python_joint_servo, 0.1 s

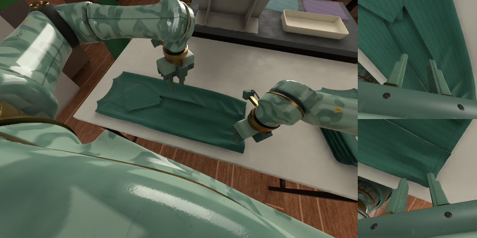R joints 94 36 -98 129 -133 102 15, 360 -119 74, -1 -1 -100, 73 -69 0, 34. L joints 92 43 -84 117 123 -114 -12, 438 164 129, 0 0 -100, 83 -56 0, 35. Torso joints 273. Base. Head 24 64. Camera 150 25 487, 40 18 -90, 41 -91 0
right.servo_j([1.640, 0.637, -1.714, 2.250, -2.314, 1.779, 0.260])
right.gripper.move(0.034)
left.servo_j([1.613, 0.748, -1.458, 2.046, 2.154, -1.997, -0.213])
left.gripper.move(0.035)
torso.move(0.273)
base.move(0.000, 0.000, 0.000)
head.move(0.419, 1.116)

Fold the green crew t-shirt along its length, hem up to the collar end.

right.servo_j([1.621, 0.649, -1.699, 2.251, -2.330, 1.794, 0.354])
left.servo_j([1.596, 0.604, -1.445, 1.922, 2.129, -2.011, -0.330])
